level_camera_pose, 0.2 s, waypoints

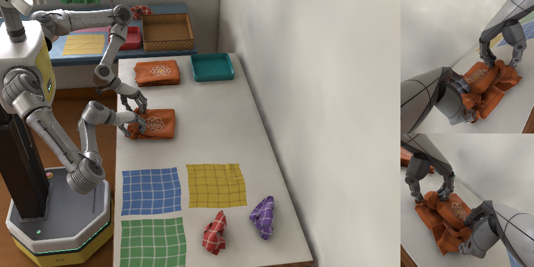R -272 1245 1368, 25 96 10, 89 -27 36, 41, tips 14 22 134, 25 79 135, 7 80 135, -11 80 131. L -281 1246 1509, 26 96 -9, -92 27 28, 41, tips 14 -22 134, 25 -79 135, 6 -79 135, -11 -80 132. Base. Camera 1288, 1 68 74, 100 -2 0
R432811592525596510589473536041t500500500i500500500m500500500r500500500 L430811627526596491408527528041t500500500i500500500m500500500r500500500 B500500500

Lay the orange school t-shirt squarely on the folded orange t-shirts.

R430811592522597510589476538041 L428811627523597492408525530041
